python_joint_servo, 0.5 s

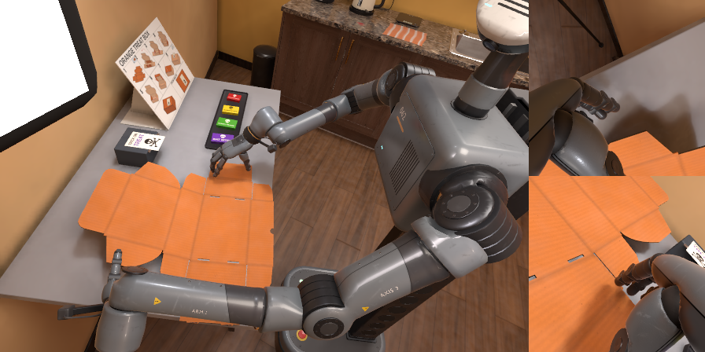R joints 6 51 -34 116 26 -52 28, 522 -207 37, 3 1 -100, 93 36 3, 96, tips 17 -13 122, 29 106 123, 6 107 125, -18 107 121. L joints 38 22 2 58 59 -76 99, 727 230 98, 35 -92 -18, -15 -24 96, 96, tips 17 13 122, 29 -103 125, 6 -107 125, -18 -107 121. Torso joints 713. Base. Camera 446 526 804, -4 -69 -73, -99 -8 12
right.servo_j([0.100, 0.889, -0.595, 2.032, 0.458, -0.914, 0.496])
right.gripper.move(0.096)
right.move_thumb(0.017, -0.013, 0.122)
right.move_index(0.029, 0.106, 0.123)
right.move_middle(0.006, 0.107, 0.125)
right.move_ring(-0.018, 0.107, 0.121)
left.servo_j([0.668, 0.388, 0.027, 1.020, 1.022, -1.321, 1.731])
left.gripper.move(0.096)
left.move_thumb(0.017, 0.013, 0.122)
left.move_index(0.029, -0.103, 0.125)
left.move_middle(0.006, -0.107, 0.125)
left.move_ring(-0.018, -0.107, 0.121)
torso.move(0.713)
base.move(0.000, 0.000, 0.000)

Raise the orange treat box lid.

right.servo_j([0.089, 0.858, -0.624, 1.932, 0.439, -0.812, 0.452])
right.move_index(0.029, 0.106, 0.124)
right.move_middle(0.006, 0.106, 0.125)
right.move_ring(-0.018, 0.106, 0.121)
left.servo_j([0.794, 0.370, 0.034, 0.750, 1.076, -1.201, 1.586])
left.move_index(0.029, -0.107, 0.123)
left.move_middle(0.006, -0.107, 0.124)
